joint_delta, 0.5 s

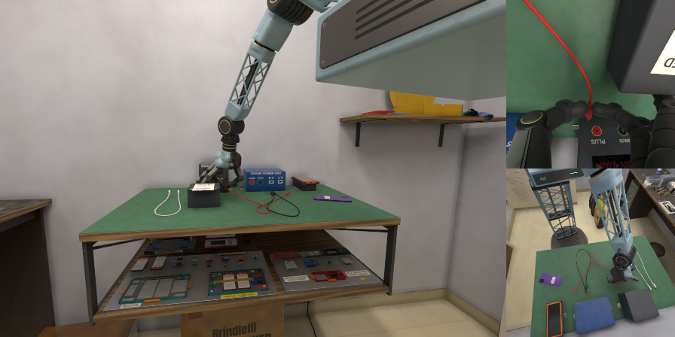R joints -5 68 10 79 -30 20 -44, 896 153 866, 28 2 -96, 19 98 8, 4, tips 0 -16 158, 30 110 168, 0 11 160, -30 119 162. Torso joints 695. Camera -81 423 1076, 92 -38 -12, -38 -92 1

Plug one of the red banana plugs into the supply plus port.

R485504494476502512509496t500510494i500512491m500485492r500505496
